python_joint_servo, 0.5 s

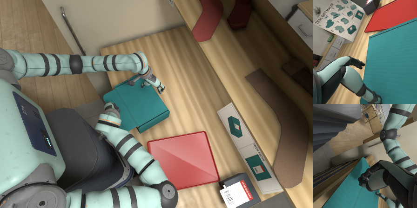R joints 60 38 -80 130 51 -68 35, 304 24 124, 34 0 -94, 3 100 1, 0, tips 11 36 103, 19 42 105, 3 42 105. L joints 42 17 -31 84 67 -96 25, 509 62 84, -11 13 -98, -69 70 18, 81, tips 12 9 103, 18 -89 104, 3 -89 105. Torso joints 348. Base. Camera 281 -315 912, 23 33 -92, 85 -53 2
right.servo_j([1.045, 0.670, -1.391, 2.270, 0.894, -1.194, 0.603])
right.gripper.move(0.000)
right.move_thumb(0.011, 0.036, 0.103)
right.move_index(0.019, 0.042, 0.105)
right.move_middle(0.003, 0.042, 0.105)
left.servo_j([0.736, 0.305, -0.538, 1.463, 1.167, -1.678, 0.437])
left.gripper.move(0.081)
left.move_thumb(0.012, 0.009, 0.103)
left.move_index(0.018, -0.089, 0.104)
left.move_middle(0.003, -0.089, 0.105)
torso.move(0.348)
base.move(0.000, 0.000, 0.000)

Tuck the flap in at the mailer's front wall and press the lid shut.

right.servo_j([0.993, 0.634, -1.416, 2.257, 0.824, -1.215, 0.625])
right.move_thumb(0.012, 0.039, 0.103)
right.move_index(0.018, 0.040, 0.104)
left.servo_j([0.701, 0.322, -0.538, 1.516, 1.168, -1.676, 0.439])
left.move_thumb(0.013, 0.005, 0.103)
